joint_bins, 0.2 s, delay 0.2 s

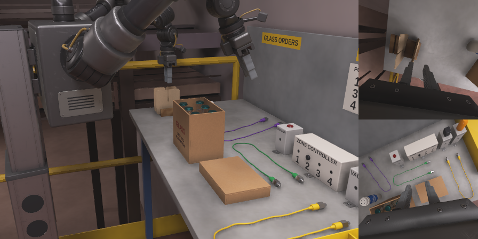R joints 146 42 -124 126 -74 10 5, 495 -332 320, 40 -13 -90, -31 -95 0, 35. L joints 122 34 -126 105 -66 21 -29, 523 291 177, 0 -1 -100, -10 -99 1, 26. Torso joints 749. Base. Camera -98 -1064 504, 42 84 -33, 89 -45 0

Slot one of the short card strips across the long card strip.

128 128 128 128 128 128 129 81 127 128 127 127 128 129 126 60 128 128 128 128
